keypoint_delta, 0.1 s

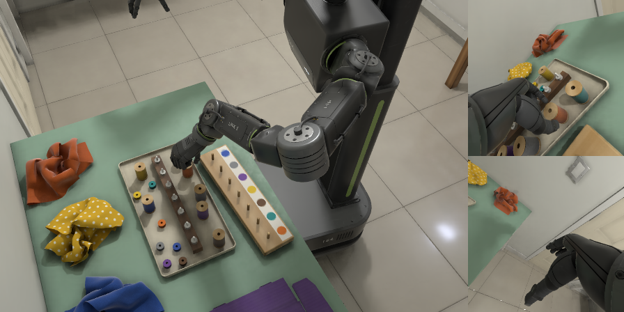R -247 817 1170, 0 100 0, -96 0 -29, 81, tips 13 -10 103, 18 89 104, 3 90 105, -11 90 102, -24 88 86. L -129 1007 751, 0 100 0, 96 0 29, 23, tips 12 -15 104, 12 -64 105, 5 -36 62, -8 -34 55, -18 -33 50. Base. Camera 1065, 0 79 61, 100 0 0

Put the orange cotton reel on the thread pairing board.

R500500500500500499500500499 L499512500494499498505499502t500496500i500504500m500500500r500500500l500500500 B500500500
